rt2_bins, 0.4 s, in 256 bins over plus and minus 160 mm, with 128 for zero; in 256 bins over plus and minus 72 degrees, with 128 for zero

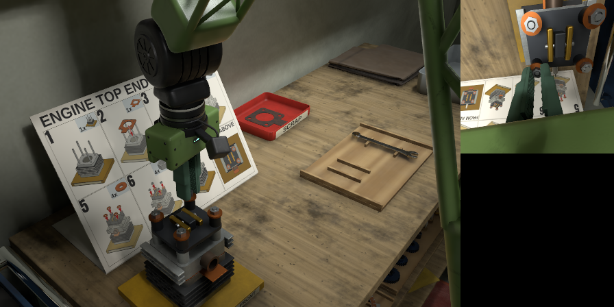R 606 95 172, 0 0 -100, -48 88 0, 12. Base. Camera 66 285 614, 76 -37 -54, -44 -90 -1

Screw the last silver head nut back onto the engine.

0 128 128 128 128 128 122 255 128 128 128
